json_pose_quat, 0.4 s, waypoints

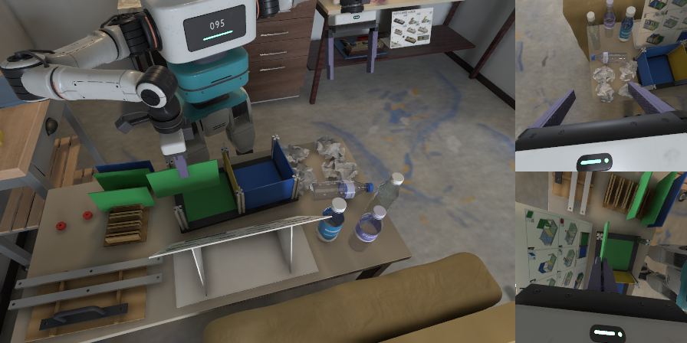R 456 -283 1037, -1 -1 -100, -96 28 1, 3. L 429 311 1109, 42 -12 -90, -29 -96 0, 128. Base. Camera 939 -373 1616, -52 34 -79, 54 84 1
{"right": {"position": [0.456, -0.283, 1.037], "rotation": [0.006, 0.599, -0.800, 0.000], "gripper": 0.003}, "left": {"position": [0.429, 0.311, 1.109], "rotation": [0.031, 0.964, -0.144, 0.221], "gripper": 0.128}, "base": [0.000, 0.000, 0.000]}

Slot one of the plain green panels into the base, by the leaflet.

{"right": {"position": [0.477, -0.240, 1.020], "rotation": [0.001, 0.610, -0.793, 0.000], "gripper": 0.000}, "left": {"rotation": [0.032, 0.964, -0.145, 0.221]}}
